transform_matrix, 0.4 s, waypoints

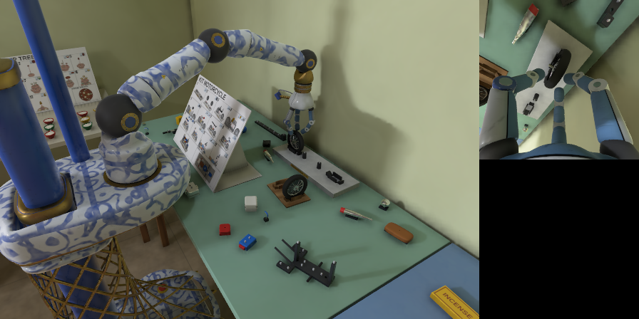R 671 24 115, -3 -1 -100, 100 3 -3, 30, tips 0 -34 147, 15 9 146, -15 9 146. Base. Camera -29 -804 674, 40 74 -54, 87 -49 -3
matrix: -0.032 0.999 -0.035 0.671 0.999 0.032 -0.007 0.024 -0.006 -0.035 -0.999 0.115; gripper: 0.030; thumb: 0.000 -0.034 0.147; index: 0.015 0.009 0.146; middle: -0.015 0.009 0.146
base: 0.000 0.000 0.000

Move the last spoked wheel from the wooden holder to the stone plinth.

matrix: -0.329 0.944 -0.029 0.635 0.944 0.329 -0.008 -0.017 0.002 -0.030 -1.000 0.144; thumb: 0.000 -0.035 0.146; index: 0.014 0.008 0.146; middle: -0.015 0.008 0.146
